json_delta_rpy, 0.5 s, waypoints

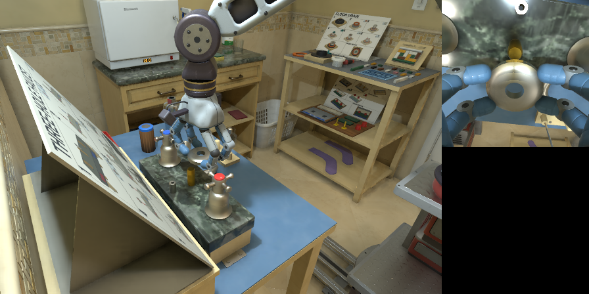R 784 -384 131, -1 0 -100, 18 -98 0, 42, tips 19 -30 133, 18 28 131, -18 28 130, -18 -29 131. Base. Camera 1054 41 467, -52 -68 -52, -81 59 3

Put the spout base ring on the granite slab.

{"arm": {"position": {"x": 22.1, "y": 2.6, "z": -8.4}, "rotation": {"roll": 1.3, "pitch": -0.5, "yaw": 0.0}, "grip": 0.22, "thumb": {"thumb_x": -0.1, "thumb_y": 3.0, "thumb_z": -0.9}, "index": {"index_x": 0.0, "index_y": -7.2, "index_z": -2.2}, "middle": {"middle_x": 0.0, "middle_y": -7.1, "middle_z": -2.1}, "ring": {"ring_x": 0.0, "ring_y": 8.8, "ring_z": -3.4}}, "base": {"forward": 0.0, "left": -0.1, "turn_left": 0.0}}
